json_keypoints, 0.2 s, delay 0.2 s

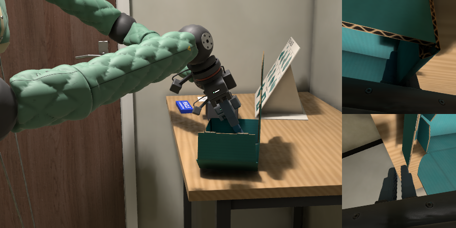R 805 -77 172, 42 24 -87, -19 97 18, 9. L 824 274 33, 50 -2 -86, 5 100 0, 8. Base. Camera 829 -1205 471, -15 96 -25, 99 15 -2
{"right": {"points": [754.6, -105.8, 276.8, 807.8, -90.6, 169.4, 802.4, -62.7, 174.5]}, "left": {"points": [763.8, 276.4, 137.0, 824.9, 287.8, 33.3, 823.4, 259.4, 33.3]}, "base": [0.0, 0.0, 0.000]}

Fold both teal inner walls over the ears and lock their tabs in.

{"right": {"points": [745.7, -148.8, 180.4, 806.3, -130.8, 73.5, 808.7, -74.9, 103.0]}, "left": {"points": [764.4, 277.2, 134.2, 824.3, 284.2, 30.0, 823.3, 263.7, 30.0]}, "base": [-0.1, 0.0, 0.000]}
